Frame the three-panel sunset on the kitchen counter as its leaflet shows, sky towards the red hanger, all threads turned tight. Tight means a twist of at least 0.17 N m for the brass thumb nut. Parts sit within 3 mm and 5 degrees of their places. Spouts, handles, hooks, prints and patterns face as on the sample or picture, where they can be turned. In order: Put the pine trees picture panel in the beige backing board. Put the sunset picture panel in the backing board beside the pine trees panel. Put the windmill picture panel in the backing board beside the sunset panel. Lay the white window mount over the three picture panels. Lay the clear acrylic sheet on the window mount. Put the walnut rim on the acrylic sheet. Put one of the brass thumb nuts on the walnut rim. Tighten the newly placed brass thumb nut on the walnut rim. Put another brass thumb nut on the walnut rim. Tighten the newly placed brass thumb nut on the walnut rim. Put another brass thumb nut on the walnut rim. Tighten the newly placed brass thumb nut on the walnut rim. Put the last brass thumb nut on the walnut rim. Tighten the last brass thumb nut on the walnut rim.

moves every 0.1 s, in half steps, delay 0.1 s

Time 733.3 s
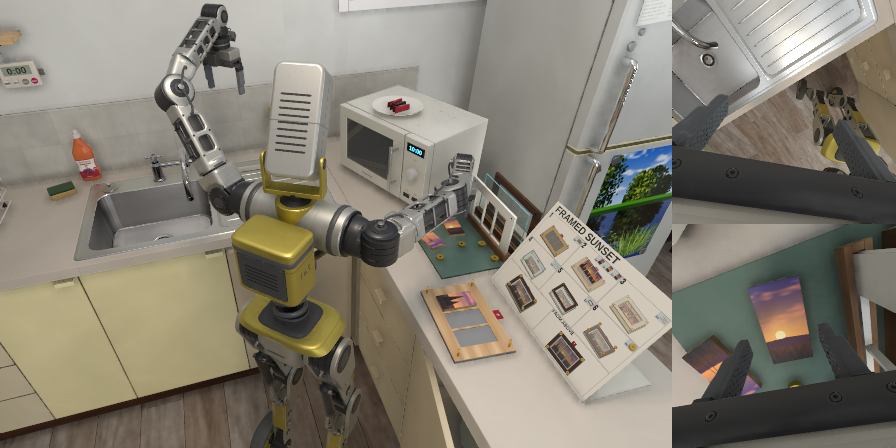C537 R597742571500600500599500515070e571674504 L407632596500600500588500452110e388611536

R498540501
R500532500
R500522500
R500512500
R500506500
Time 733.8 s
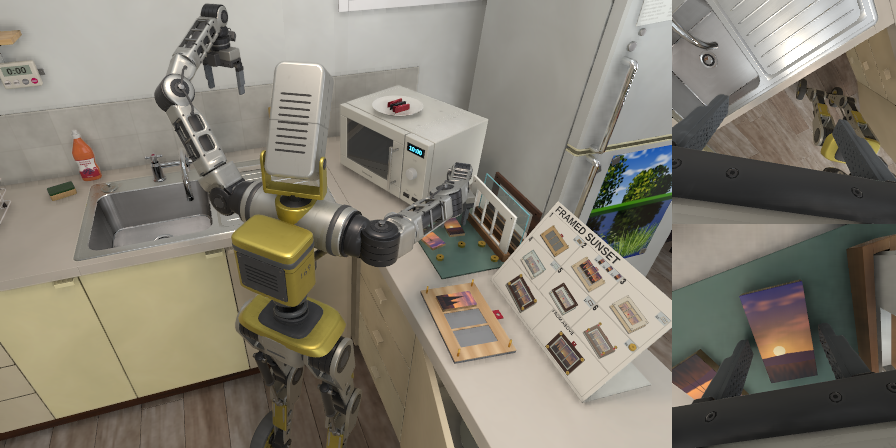C537 R597750571500600500599500515070e569679506 L407632596500600500588500452110e388611536

hold
hold
R500500500500500500460
R500500500500500500460
R500500500500500500460
R500500500500500500490
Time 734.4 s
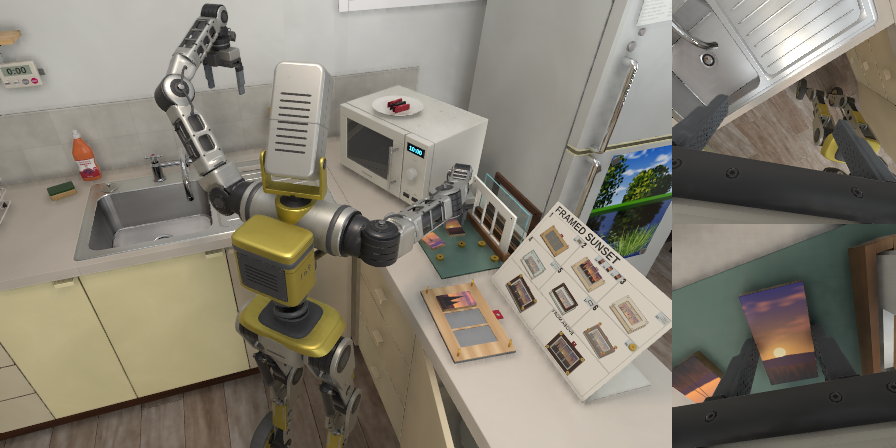C537 R597750571500600500599500515055e569680507 L407632596500600500588500452110e388611536

R500500500500500500490
R500500500500500500490
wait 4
R500496500
R500490500
R499480498
R499474494500504500500
R501466482500510500500
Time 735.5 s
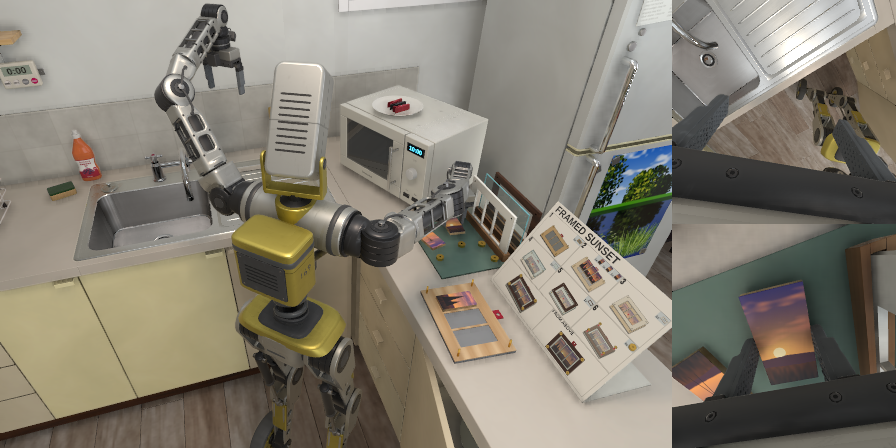C537 R597748571500600500599500515055e570678506 L407632596500600500588500452110e388611536

R502462469500516500500
R504462448500522500500
R503466431498530501500
R501468412499538503500e554458407
R498470400501542502500
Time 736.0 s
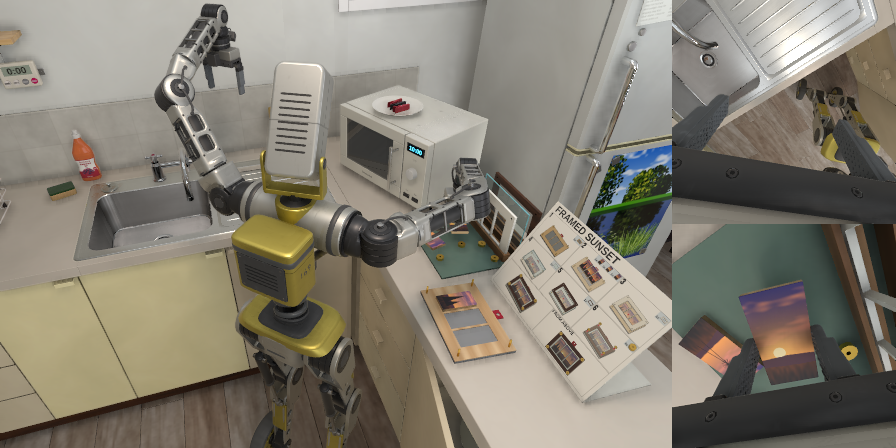C537 R597738558501600500600499494055e581669491 L407632596500600500588500452110e388611536

R498472390500544500500
R498476383498544501500
R495480382498544501500
R494484381498544501500
R492488379499542503500
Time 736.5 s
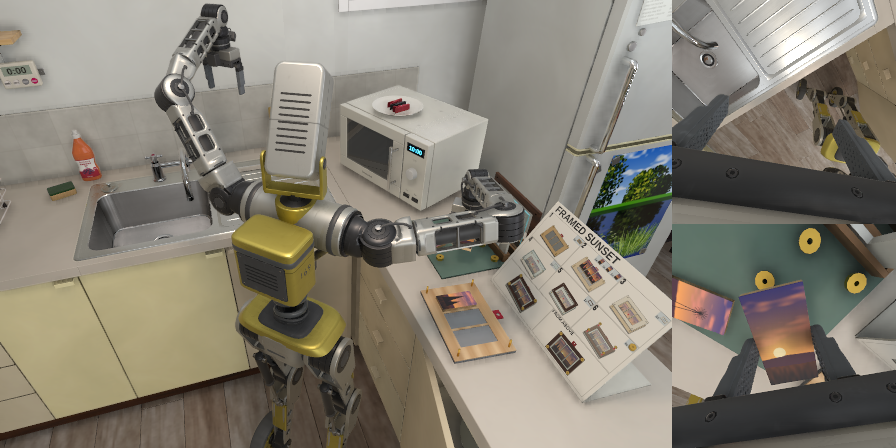C537 R596731527501600500589499454055e591663460 L407632596500600500588500452110e388611536

R492494379499542503500
R490500380498544501500
R485504380498544501500
R482510382500546500500
R480516382498546501500e443550387
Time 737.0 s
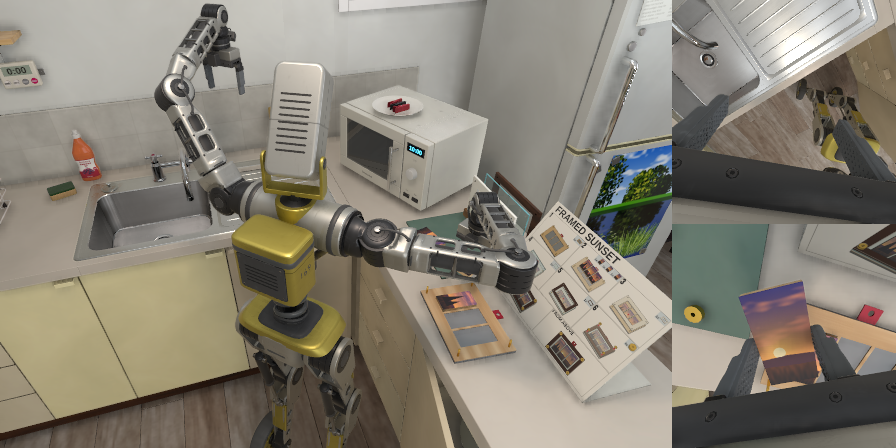C537 R592731495500600501563501423055e588670426 L407632596500600500588500452110e388611536

R476524388498546501500e433552396
R472530399498546501500e427546407
R474532413498540501500e429536426
R478528433498532501500
R484520457500522500500
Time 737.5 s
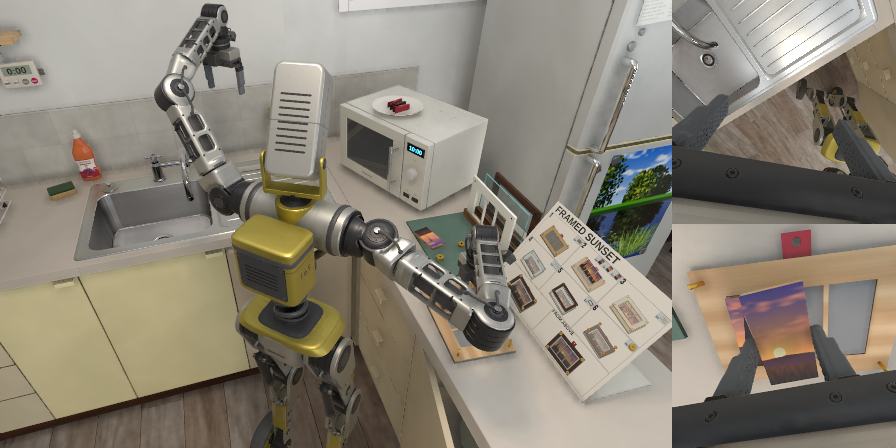C537 R585738468500600501527501404055e569682400 L407632596500600500588500452110e388611536

R491514473500514500500
hold
hold
R500500500
hold
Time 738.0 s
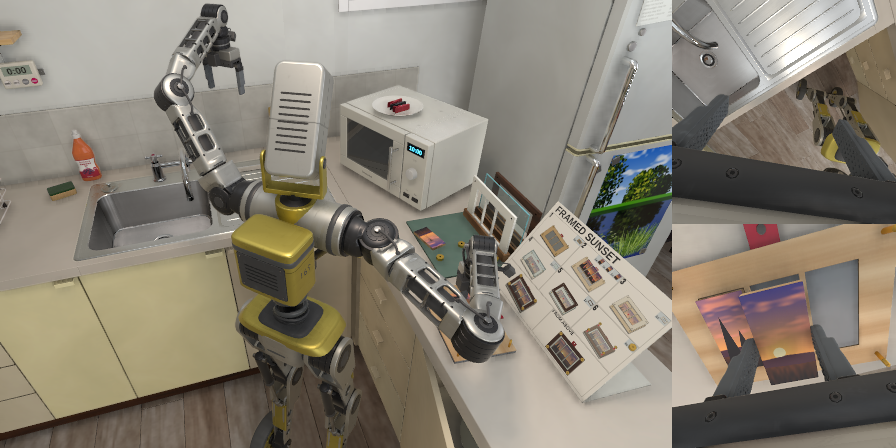C537 R583740463500600500519500402055e562684394 L407632596500600500588500452110e387611535

R500502500
R500510500504500500500
R503522501510500498500
R503530501513500499500
R501532502511500500500e482510488
R500526500506500499500e489508494
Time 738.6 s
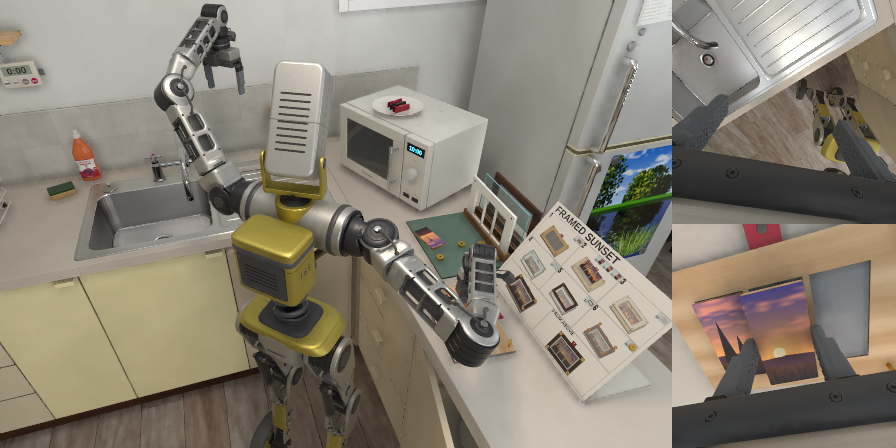C537 R584745464500600507519507402055e559685392 L407632596500600500588500452110e387611535

R500518500e495506498
R500510500
R500504500
R499502498
R497502497
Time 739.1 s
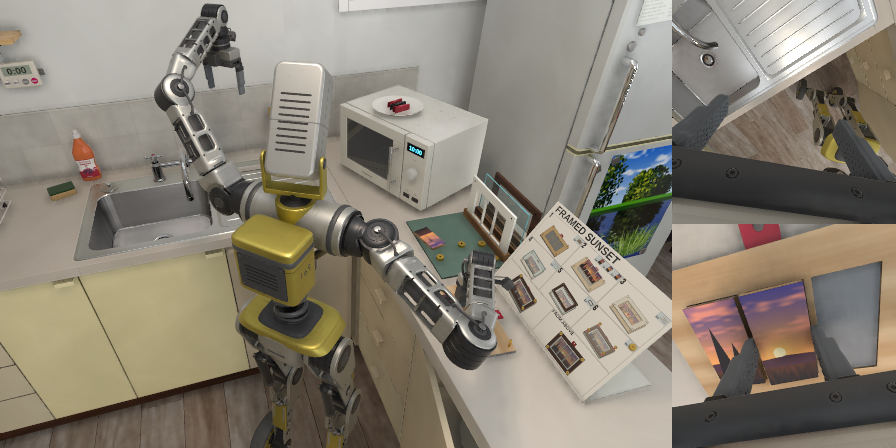C537 R584749464501600509519509402055e558686392 L407632596500600500588500452110e387611535

R497500497
R498500496501500502500
R498502496499500503500
R499504498497500503500
R499504498497500503500
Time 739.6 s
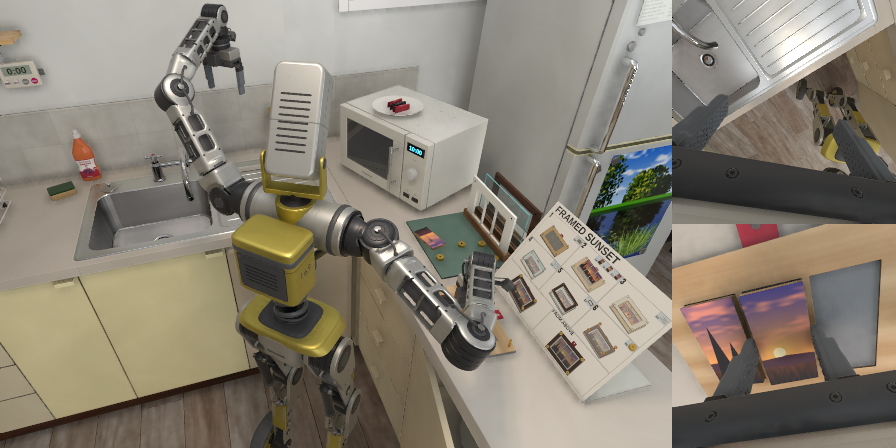C537 R583749463500600509519509402055e557686391 L407632596500600500588500452110e387611535

R499502498499500503510
R499502498501500502508
hold
hold
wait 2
R500494500
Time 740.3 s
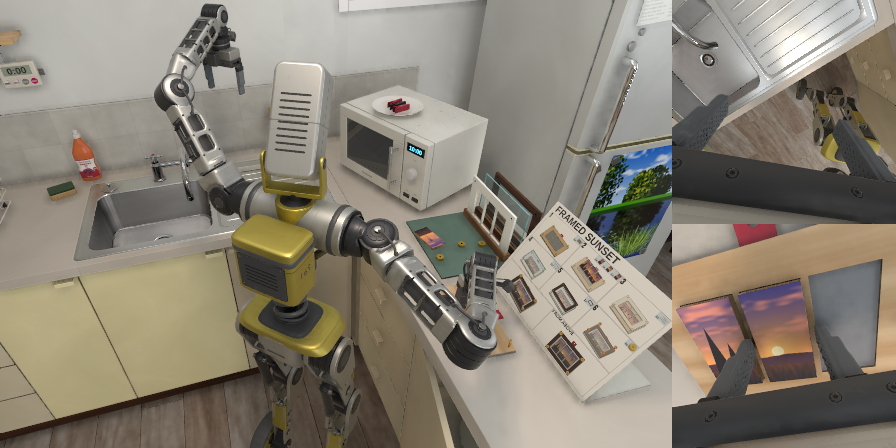C537 R583750463498600509519509402063e558686392 L407632596500600500588500452110e387611535

R500488500
R499480503
R499472507500502500507
R497464523498506501500
R495458544498512501500e541498530
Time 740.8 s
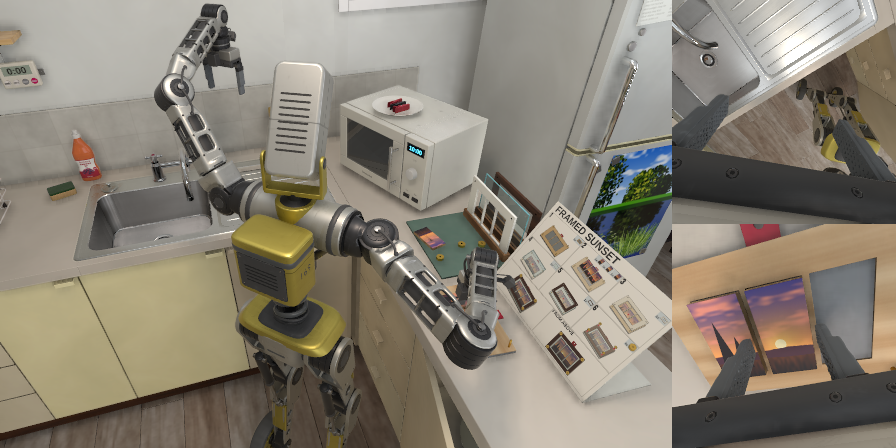C537 R583745464498600509518509402070e558685392 L407632596500600500588500452110e387611535

R493460569498520501500e563490549
R492464588498528501500e581474572
R492470603497536503500
R490478613497542503500
R491488620496548502500
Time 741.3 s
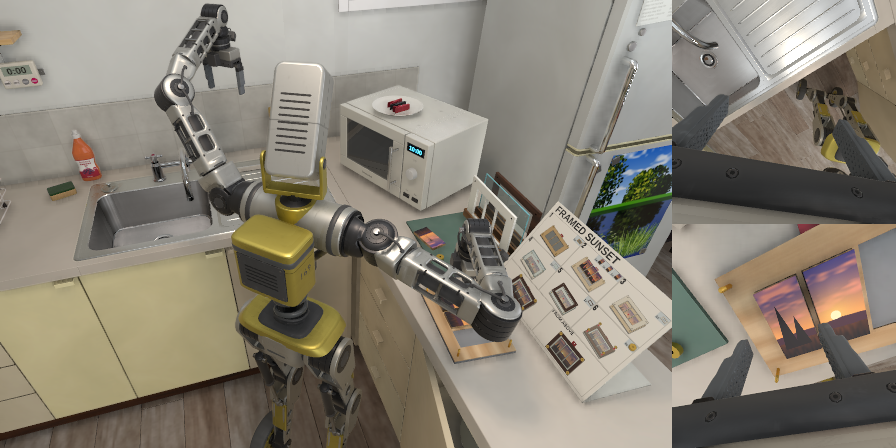C537 R581735483498600507497507400070e577679408 L407632596500600500588500452110e388611535

R491496621496552502500
R493504621496554502500
R491510621496556502500e523454645
R489516620498556501500e507466643
R486518619498554501500e494478633
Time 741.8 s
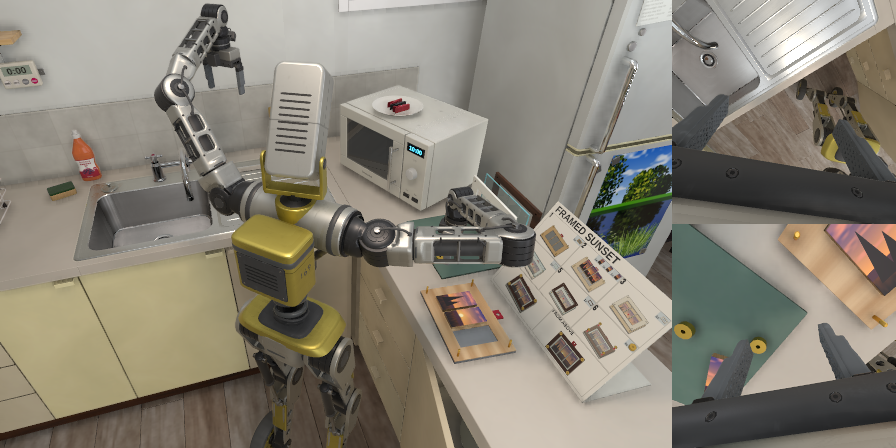C537 R579735516499600503451502413070e591663445 L407632596500600500588500452110e388611535

R483516616498550501500e483490627
R481512613498546501500e473500620
R480510596500538500500e470502598
R484506574499530498500e472504575
R491502550499520498500
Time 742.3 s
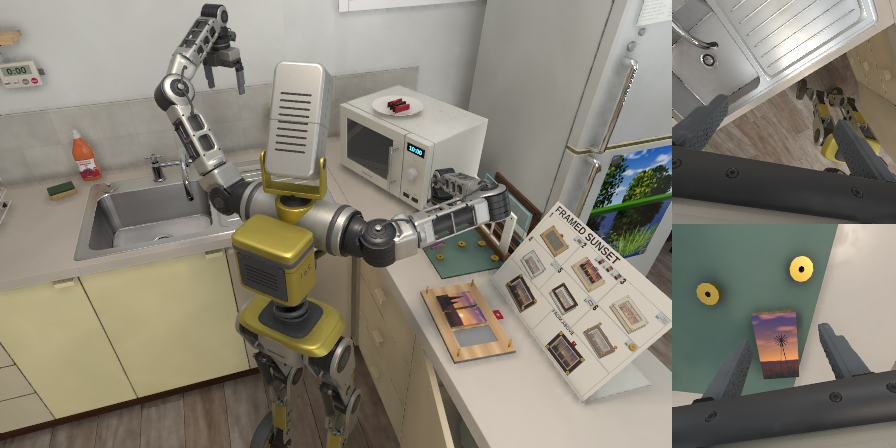C537 R575739546499600500418500443070e587660479 L407632596500600500588500452110e387611535

R494500531500512500500
R497500514
hold
hold
hold
hold
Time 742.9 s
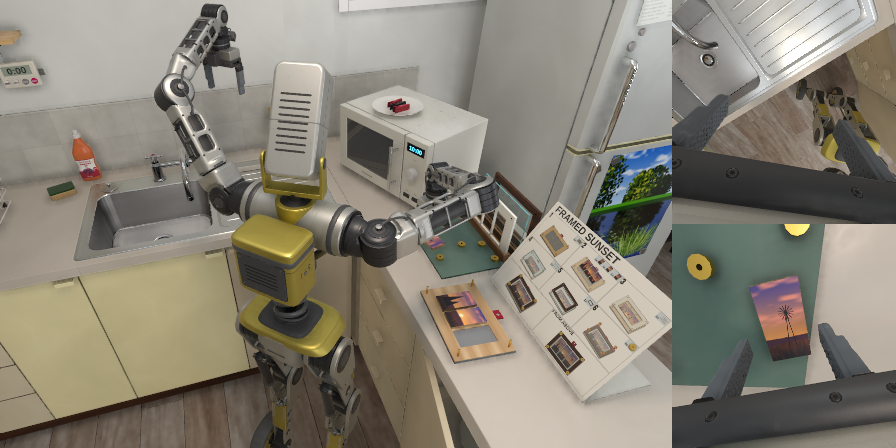C537 R573739554500600500412500452070e583661486 L407632596500600500588500452110e387611535

R500508500
R500518500
R502532499
R503540501
R501540502502502499500
